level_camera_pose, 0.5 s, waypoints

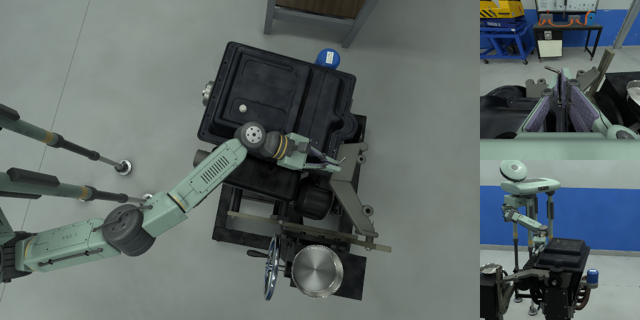R 248 863 133, 92 30 -25, -26 0 -96, 4. Camera 1885, 0 99 17, 100 0 0
R562716283592530475474500404004

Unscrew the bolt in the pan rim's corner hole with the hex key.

R562717283595530491491501400000
